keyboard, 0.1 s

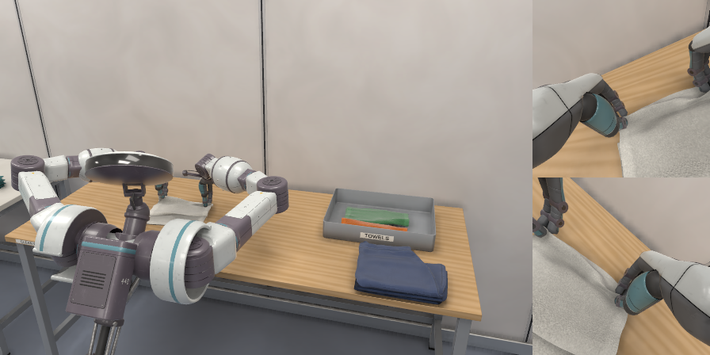R -306 976 1977, -5 100 -7, -1 7 100, 2, tips 22 48 152, 30 70 154, 6 70 153. L -515 943 2009, 10 99 5, -8 6 -100, 1, tips 23 -49 152, 30 -70 154, 6 -70 154. Base. Camera 1799, -1 40 92, 100 2 0

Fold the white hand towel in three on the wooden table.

R> r4 x2 index 0 -1 0 L> r1 x1
